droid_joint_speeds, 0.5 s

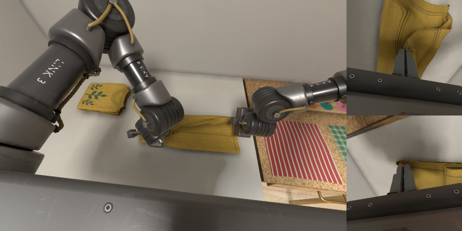R joints 90 31 -125 125 -59 -54 89, 495 -233 29, 57 0 -82, -82 1 -57, 4. L joints 99 -8 -129 132 -70 -35 138, 393 85 46, 40 -1 -92, 92 -1 40, 2. Torso joints 705. Base. Head 6 57. Camera 120 7 608, 54 6 -84, 10 -99 0

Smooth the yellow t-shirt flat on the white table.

[0.00, 0.00, 0.00, 0.00, 0.00, 0.00, 0.00, 0.95, -0.03, 0.03, -0.04, -0.02, 0.00, -0.06, -0.03, 0.95, 0.000, 0.000, 0.000, 0.000, 0.00, 0.00]
